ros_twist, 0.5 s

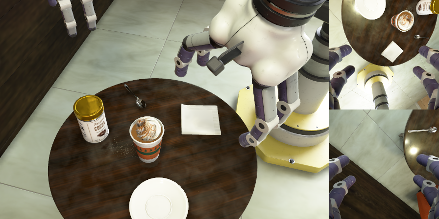R 815 -485 733, -1 0 -100, 17 99 0, 165, tips 29 -98 235, 29 93 235, -29 93 235, -29 -93 235. L 764 84 787, -3 -26 -97, 1 -97 26, 166, tips 29 98 235, 29 -93 235, -29 -93 235, -29 93 235. Camera 1125 325 1228, -42 -50 -76, -77 64 0

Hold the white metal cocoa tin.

right_twist: {linear: {x: 0.055, y: 0.009, z: 0.002}, angular: {x: 0.00, y: 0.00, z: -0.02}}
right_gripper: {position: 0.129}
right_thumb: {thumb_x: 0.000, thumb_y: 0.028, thumb_z: 0.000}
right_index: {index_x: 0.000, index_y: -0.035, index_z: 0.000}
right_middle: {middle_x: 0.000, middle_y: -0.035, middle_z: 0.000}
right_ring: {ring_x: 0.000, ring_y: 0.035, ring_z: 0.000}
left_twist: {linear: {x: 0.004, y: -0.188, z: 0.000}, angular: {x: -0.84, y: 0.16, z: 0.48}}
left_gripper: {position: 0.130}
left_thumb: {thumb_x: 0.000, thumb_y: -0.028, thumb_z: 0.000}
left_index: {index_x: 0.000, index_y: 0.034, index_z: 0.000}
left_middle: {middle_x: 0.000, middle_y: 0.034, middle_z: 0.000}
left_ring: {ring_x: 0.000, ring_y: -0.034, ring_z: 0.000}
